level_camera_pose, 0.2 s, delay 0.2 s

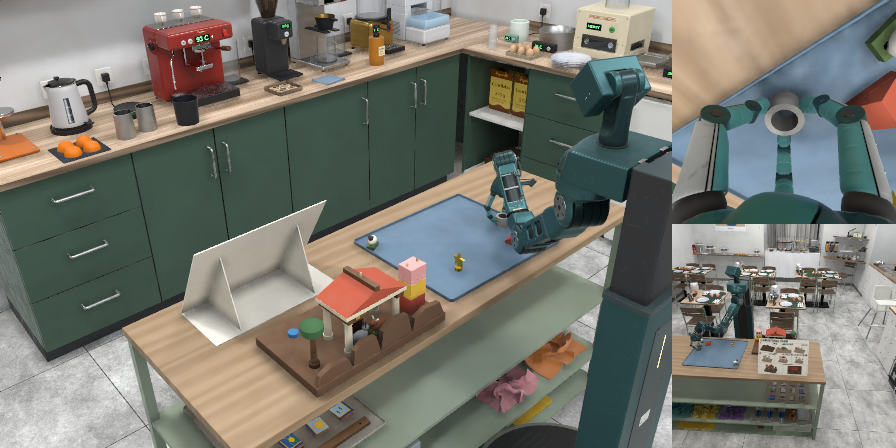R 511 1081 1934, 0 100 0, -38 0 -92, 40, tips 0 -28 152, 25 15 152, -25 14 152. Base. Camera 1111, -2 49 87, 100 4 0
R628770733500600500462500408040t500500500i500500500m500500500 B500500500

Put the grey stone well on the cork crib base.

R628760734500600500462500408026t500508498i489494496m511494496
